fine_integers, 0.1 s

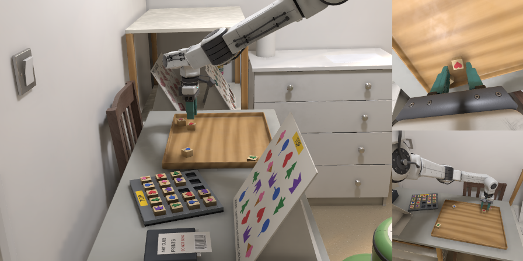R 770 -356 66, 0 0 -100, 12 99 0, 40. Base. Camera 611 1366 660, 8 -93 -36, -100 -7 -3
76980,-35646,6641,-1908,-31349,-9,3988,0,0,0

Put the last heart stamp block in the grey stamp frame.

76963,-35741,5903,-1926,-31352,0,3988,-5,2,2
